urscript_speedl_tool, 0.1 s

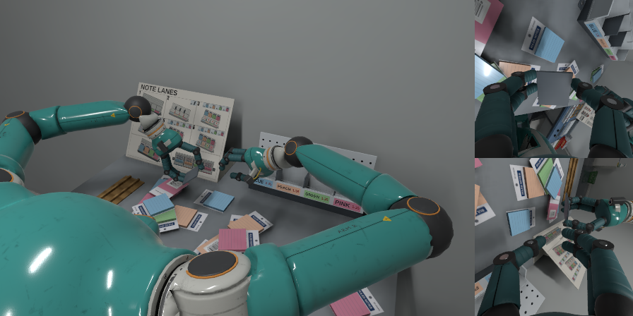R -24 509 732, -70 54 47, -57 -82 8, 24, tips 0 -21 145, 12 20 147, -12 20 147. L -143 548 783, 56 82 -10, 82 -57 1, 50, tips 0 35 145, 12 -33 147, -12 -33 147. Base. Camera 690, 0 54 84, 100 1 0

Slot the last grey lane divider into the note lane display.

speedl(in_tool([0.000, 0.000, 0.000, 0.00, 0.00, 0.00]), a=5) # right
rq_move(206) # right
set_thumb([0.000, 0.000, 0.000]) # right
set_index([0.000, 0.000, 0.000]) # right
set_middle([0.000, 0.000, 0.000]) # right
speedl(in_tool([-0.008, 0.184, 0.085, 0.00, 0.00, 0.00]), a=5) # left
rq_move(183) # left
set_thumb([0.000, 0.000, 0.000]) # left
set_index([0.000, 0.000, 0.000]) # left
set_middle([0.000, 0.000, 0.000]) # left
set_base([0.000, 0.000, 0.00])
